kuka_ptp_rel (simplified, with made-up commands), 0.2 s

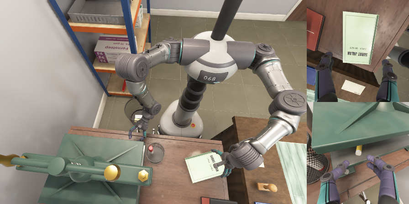R joints 124 30 2 127 14 66 56, 364 -310 44, 74 -40 -55, -33 -92 21, 31, tips 0 -21 96, 8 21 97, -8 21 97. L joints 97 13 74 63 105 74 -113, 433 48 74, 5 -11 -99, -94 -34 -1, 83, tips 0 50 96, 8 -49 97, -8 -49 97. Torso joints 303. Camera 504 -200 700, -46 -6 -89, -10 99 -1

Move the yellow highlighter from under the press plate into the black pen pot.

R: PTP_REL {A1 0.44, A2 0.18, A3 -0.05, A4 0.02, A5 0.19, A6 -0.65, A7 0.07}
R: GRIP(30.4)
